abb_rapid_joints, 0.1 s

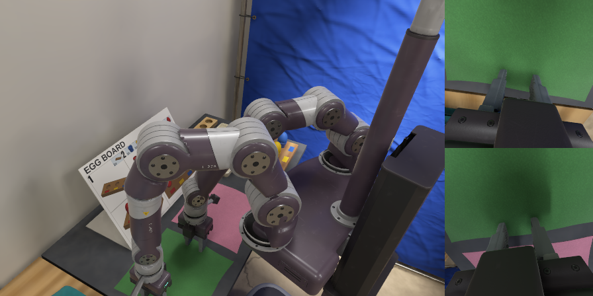R joints -62 50 32 64 0 34 -43, 276 223 19, 0 -1 -100, 96 27 -1, 39. L joints 55 26 49 101 4 3 -133, 224 424 17, 1 0 -100, -96 -27 -1, 40. Torso joints 736. Base. Camera -194 656 864, 53 -60 -59, -72 -69 5
T_ROB_R: MoveAbsJ [-62.3,50.4,31.7,63.8,0.0,34.4,-43.2], vmax, fine, tool0;
T_ROB_R: g_MoveTo 39.2;
T_ROB_L: MoveAbsJ [55.1,25.6,49.3,101.4,3.6,3.1,-133.3], vmax, fine, tool0;
T_ROB_L: g_MoveTo 39.9;
Set_torso [735.6];
Set_base [0.0,0.0,0.0];

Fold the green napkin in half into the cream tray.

T_ROB_R: MoveAbsJ [-62.4,50.6,31.6,63.7,0.0,34.4,-43.1], vmax, fine, tool0;
T_ROB_L: MoveAbsJ [55.4,25.7,49.6,101.2,3.8,3.0,-133.7], vmax, fine, tool0;
Set_base [-0.1,0.0,0.0];
